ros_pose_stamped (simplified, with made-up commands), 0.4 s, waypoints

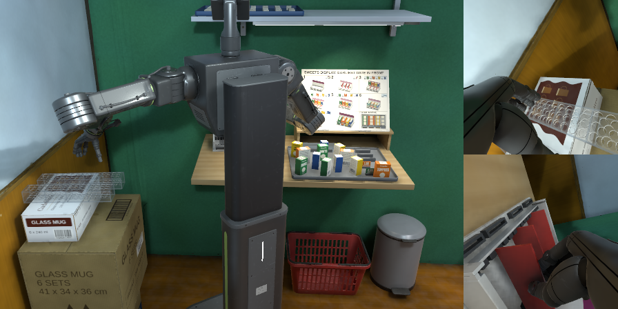R 517 -368 60, 50 -10 -86, 38 92 12, 0, tips 12 32 103, 20 43 105, 5 43 105, -9 36 47, -18 36 43. L 342 430 181, 0 0 -100, -90 -43 0, 81, tips 13 10 103, 18 -89 104, 3 -90 105, -11 -90 102, -24 -88 86. Base. Camera -1145 663 802, 80 -45 -40, -49 -87 0
right_pose: {position: {x: 0.5173, y: -0.3678, z: 0.0599}, orientation: {x: 0.203, y: 0.943, z: 0.006, w: 0.262}}
right_gripper: {position: 0.0000}
right_thumb: {thumb_x: 0.0119, thumb_y: 0.0322, thumb_z: 0.1035}
right_index: {index_x: 0.0202, index_y: 0.0427, index_z: 0.1055}
right_middle: {middle_x: 0.0049, middle_y: 0.0430, middle_z: 0.1052}
right_ring: {ring_x: -0.0089, ring_y: 0.0363, ring_z: 0.0467}
right_little: {little_x: -0.0185, little_y: 0.0355, little_z: 0.0429}
left_pose: {position: {x: 0.3417, y: 0.4296, z: 0.1813}, orientation: {x: 0.845, y: -0.535, z: 0.000, w: 0.001}}
left_gripper: {position: 0.0806}
left_thumb: {thumb_x: 0.0126, thumb_y: 0.0103, thumb_z: 0.1033}
left_index: {index_x: 0.0177, index_y: -0.0890, index_z: 0.1043}
left_middle: {middle_x: 0.0033, middle_y: -0.0895, middle_z: 0.1052}
left_ring: {ring_x: -0.0105, ring_y: -0.0901, ring_z: 0.1021}
left_little: {little_x: -0.0236, little_y: -0.0879, little_z: 0.0857}
base: {forward: 0.0000, left: 0.0000, turn_left: 0.000}

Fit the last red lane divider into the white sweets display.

right_pose: {position: {x: 0.5150, y: -0.3674, z: 0.0486}, orientation: {x: 0.201, y: 0.943, z: 0.006, w: 0.266}}
right_thumb: {thumb_x: 0.0145, thumb_y: 0.0436, thumb_z: 0.0990}
right_index: {index_x: 0.0181, index_y: 0.0355, index_z: 0.1026}
right_middle: {middle_x: 0.0044, middle_y: 0.0382, middle_z: 0.1020}
right_ring: {ring_x: -0.0082, ring_y: 0.0356, ring_z: 0.0472}
right_little: {little_x: -0.0179, little_y: 0.0346, little_z: 0.0430}
left_pose: {position: {x: 0.3426, y: 0.4291, z: 0.1812}, orientation: {x: 0.845, y: -0.535, z: 0.000, w: 0.000}}
base: {forward: 0.0001, left: -0.0002, turn_left: 0.001}
